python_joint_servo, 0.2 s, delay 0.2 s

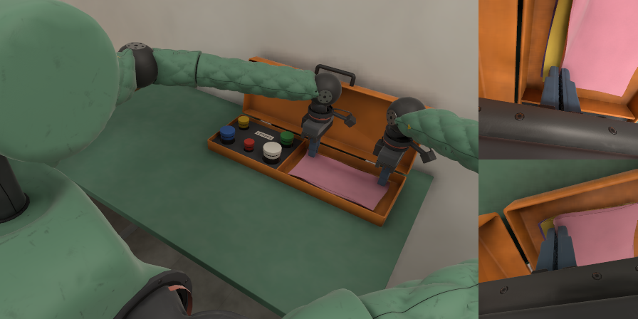R joints 98 42 -109 95 -85 76 -39, 838 -228 34, 0 1 -100, -100 1 0, 2. L joints 87 23 -93 87 87 -86 -26, 840 -16 33, -1 1 -100, -100 0 1, 2. Torso joints 548. Camera -16 -333 714, 64 44 -63, 57 -82 1
right.servo_j([1.717, 0.739, -1.902, 1.654, -1.483, 1.321, -0.679])
right.gripper.move(0.002)
left.servo_j([1.518, 0.399, -1.620, 1.521, 1.521, -1.501, -0.449])
left.gripper.move(0.002)
torso.move(0.548)

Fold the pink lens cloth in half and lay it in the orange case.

right.servo_j([1.718, 0.740, -1.900, 1.651, -1.480, 1.324, -0.683])
right.gripper.move(0.028)
left.servo_j([1.521, 0.398, -1.617, 1.520, 1.524, -1.505, -0.450])
left.gripper.move(0.028)
